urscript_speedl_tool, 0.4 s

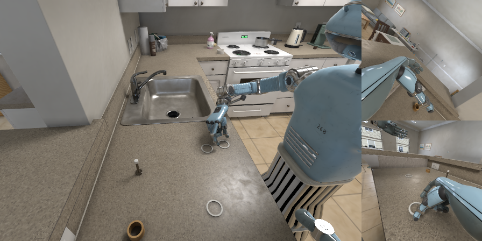R 193 526 556, 35 85 -40, -68 -6 -73, 34, tips 17 49 128, 16 128 127, 7 70 81, -10 63 71, -21 61 62. L 107 229 51, -56 16 81, 82 -5 58, 108, tips 16 -23 126, 25 -155 127, 7 -155 127, -11 -156 122, -28 -156 103. Camera 557, 0 60 80, 100 0 0

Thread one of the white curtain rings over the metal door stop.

speedl(in_tool([-0.010, -0.001, 0.048, 0.00, -0.03, -0.02]), a=5) # right
rq_move(178) # right
set_thumb([0.000, 0.000, 0.000]) # right
set_index([0.000, 0.000, 0.000]) # right
set_middle([0.000, 0.000, 0.000]) # right
set_ring([0.000, 0.000, 0.000]) # right
set_little([0.000, 0.000, 0.000]) # right
speedl(in_tool([0.000, 0.000, 0.000, 0.00, 0.00, 0.00]), a=5) # left
rq_move(0) # left
set_thumb([0.000, 0.000, 0.000]) # left
set_index([0.000, 0.000, 0.000]) # left
set_middle([0.000, 0.000, 0.000]) # left
set_ring([0.000, 0.000, 0.000]) # left
set_little([0.000, 0.000, 0.000]) # left
